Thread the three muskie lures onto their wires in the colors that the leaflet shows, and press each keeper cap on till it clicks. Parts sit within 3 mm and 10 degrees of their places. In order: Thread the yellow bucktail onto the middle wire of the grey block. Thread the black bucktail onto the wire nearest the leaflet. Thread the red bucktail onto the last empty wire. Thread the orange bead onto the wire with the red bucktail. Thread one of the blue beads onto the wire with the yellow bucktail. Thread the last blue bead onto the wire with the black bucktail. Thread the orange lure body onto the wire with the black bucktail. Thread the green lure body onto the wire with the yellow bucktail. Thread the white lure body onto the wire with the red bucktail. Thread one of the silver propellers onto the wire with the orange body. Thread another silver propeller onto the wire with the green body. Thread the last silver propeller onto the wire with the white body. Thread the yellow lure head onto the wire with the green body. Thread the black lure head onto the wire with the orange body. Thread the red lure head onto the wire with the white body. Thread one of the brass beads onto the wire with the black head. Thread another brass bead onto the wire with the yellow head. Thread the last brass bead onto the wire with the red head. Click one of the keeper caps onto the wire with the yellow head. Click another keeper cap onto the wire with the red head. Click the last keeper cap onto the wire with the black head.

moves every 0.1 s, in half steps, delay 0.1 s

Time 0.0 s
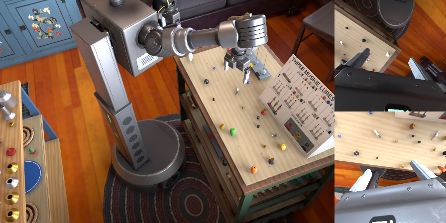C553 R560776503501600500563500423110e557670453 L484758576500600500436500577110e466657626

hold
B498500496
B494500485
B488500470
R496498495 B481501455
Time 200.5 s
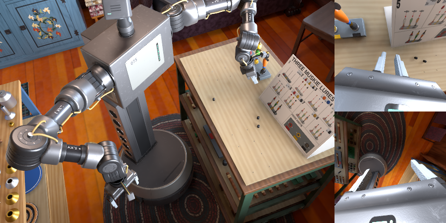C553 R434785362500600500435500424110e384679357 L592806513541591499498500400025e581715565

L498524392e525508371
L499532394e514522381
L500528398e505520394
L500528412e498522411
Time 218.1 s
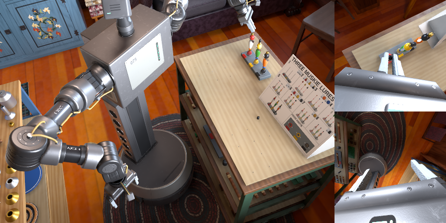C553 R434784362500600500435500424110e385678356 L601787599549585480462500407012e516695630

L500502500
L500504500
L500508500
L500510500
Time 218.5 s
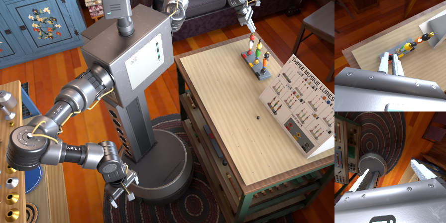C553 R434784362500600500435500424110e385678356 L601788599549585480462500407012e517696630

L500508500
L500504500
hold
hold
L500506500
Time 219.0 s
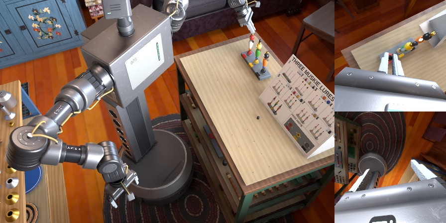C553 R434784362500600500435500424110e385678356 L601789599549585480462500407012e517696630

L500510500
L500512500
L500512500
L500514500
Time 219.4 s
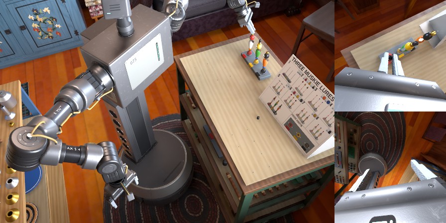C553 R434784362500600500435500424110e385678356 L601790599550584480462500407012e517697630

hold
L501508502
L501504502
L501500502
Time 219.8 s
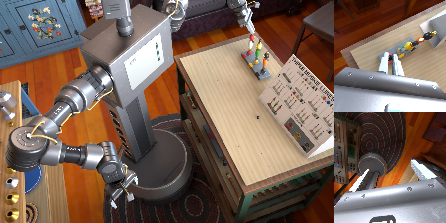C553 R434784362500600500435500424110e385678356 L601790599549585480462500408012e517696630

L501496502
L501494502
hold
hold
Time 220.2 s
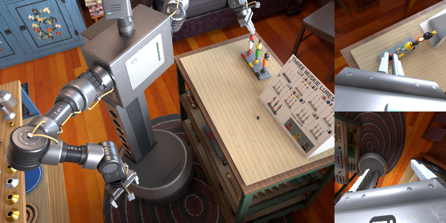C553 R434784362500600500435500424110e385678356 L601790599548585480462500408012e517696630

L501496502501500498513
hold
hold
hold
L500500500
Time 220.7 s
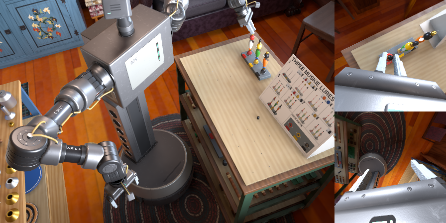C553 R434784362500600500435500424110e385678356 L601790599549585480462501408025e517696630

hold
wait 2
L499494498
L499486498
L499470498
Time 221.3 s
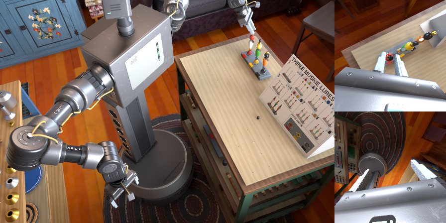C553 R434784362500600500435500424110e385678356 L601789599549585480462501408025e517695630

L499460490
L493468458501500502500e501492498
L491486423501502504500e520506496
L492508400501504504500
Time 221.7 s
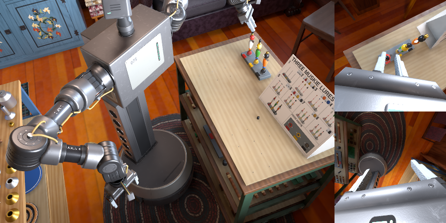C553 R434784362500600500435500424110e385678356 L600783593548585480462500408025e517694630

L491526394501506504500
L489536395502506506500
L489536395501504504500
L488536393501504504500
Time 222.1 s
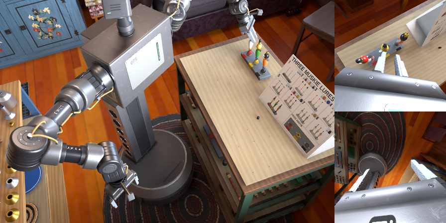C553 R434784362500600500435500424110e385678356 L598788571545587480458500409025e531699625

L488536393501504504500
L488536393501504504500
L489536395501504504500
L488536393501506504500
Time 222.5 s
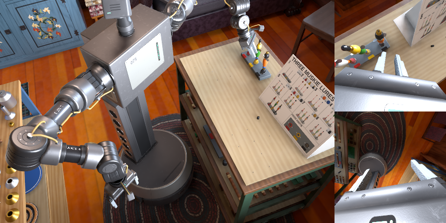C553 R434784362500600500435500424110e385678356 L595795549542588479456500410025e548710616

L489536395503506503500
L488536393503504503500
L490534392501504504500
L488534393502504506500
